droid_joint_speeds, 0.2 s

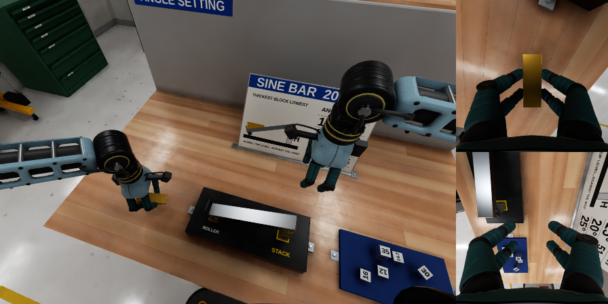R joints 94 66 -91 131 -87 91 -95, 365 -210 1106, 0 0 -100, 94 -34 0, 50, tips 18 -33 131, 19 33 131, -19 33 131, -19 -33 131. L joints 88 58 -113 119 -103 68 -117, 391 211 957, 0 -2 -100, -100 2 0, 22, tips 19 19 130, 19 -19 131, -19 -19 131, -19 20 131. Torso joints 823. Base. Camera 128 -3 1514, 60 -3 -80, -5 -100 0

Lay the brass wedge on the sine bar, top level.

[0.01, -0.01, 0.01, -0.01, 0.02, 0.02, 0.00, 0.55, 0.000, 0.000, 0.000, 0.000, 0.000, 0.000, 0.000, 0.000, 0.000, 0.000, 0.000, 0.000, 0.16, -0.21, 0.15, 0.26, 0.34, -0.12, -0.06, 0.94, 0.000, 0.000, 0.000, 0.000, 0.000, 0.000, 0.000, 0.000, 0.000, 0.000, 0.000, 0.000, -0.008, 0.000, 0.000, 0.00]
